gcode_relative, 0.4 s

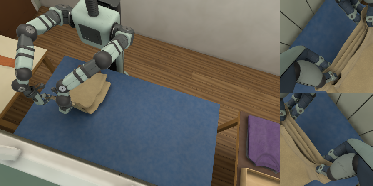R 562 -78 211, -62 8 -78, 76 29 -58, 0, tips 12 31 104, 18 42 106, 4 43 106, -11 39 102. L 553 44 210, -60 -16 -78, -79 19 58, 0, tips 13 -30 105, 18 -42 105, 4 -42 106, -11 -39 102. Base. Camera 753 515 1175, -42 -9 -91, -37 93 7

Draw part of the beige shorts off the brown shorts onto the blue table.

T1 G91 G1 X25.0 Y2.2 Z-35.3 A0.6 B-5.0 C-0.5 S0.0
T2 G91 G1 X24.2 Y1.7 Z-35.9 A0.4 B-5.2 C-0.1 S0.0
